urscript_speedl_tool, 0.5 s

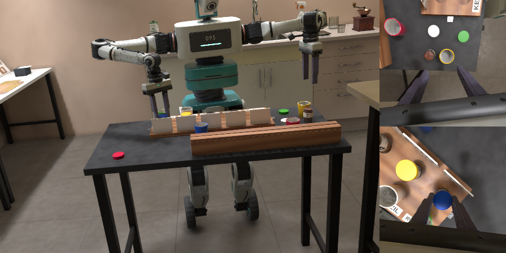R -183 567 1613, 5 99 -9, -84 0 -54, 46. L 493 457 1622, 0 100 0, -17 0 99, 74. Base. Camera 642, -4 36 93, 99 10 0

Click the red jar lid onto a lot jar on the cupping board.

speedl(in_tool([0.002, 0.000, -0.016, 0.00, 0.00, 0.00]), a=5) # right
rq_move(127) # right
speedl(in_tool([0.000, 0.000, 0.000, 0.00, 0.00, 0.00]), a=5) # left
rq_move(108) # left
set_base([0.000, 0.000, 0.000])
